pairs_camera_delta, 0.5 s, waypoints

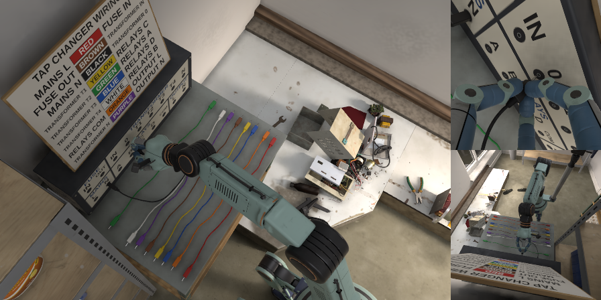R -247 -1 1178, -71 -8 70, 13 -99 1, 6, tips 0 -13 145, 7 4 143, -11 8 146. Base. Camera 1246, 7 -39 -92

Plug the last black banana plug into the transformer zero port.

position x=-7 y=-5 z=+2 rotation rx=+0.5 ry=-0.6 rz=+0.1 grip=-6 thumb thumb_x=-1 thumb_y=+7 thumb_z=-3 index index_x=-3 index_y=-1 index_z=-1 middle middle_x=+7 middle_y=-9 middle_z=-5
